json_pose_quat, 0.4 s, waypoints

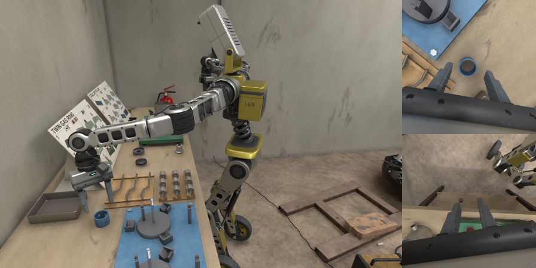R 290 -310 205, 0 0 -100, -72 69 0, 33. L 277 701 81, -18 10 -98, 50 87 0, 63. Base. Camera -228 1124 571, 33 -86 -40, -93 -36 1
{"right": {"position": [0.290, -0.310, 0.205], "rotation": [0.002, 0.392, -0.920, 0.001], "gripper": 0.033}, "left": {"position": [0.277, 0.701, 0.081], "rotation": [0.100, -0.255, -0.961, -0.027], "gripper": 0.063}, "base": [0.000, 0.000, 0.000]}

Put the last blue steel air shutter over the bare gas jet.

{"left": {"position": [0.278, 0.701, 0.026], "rotation": [0.100, -0.257, -0.961, -0.027]}}
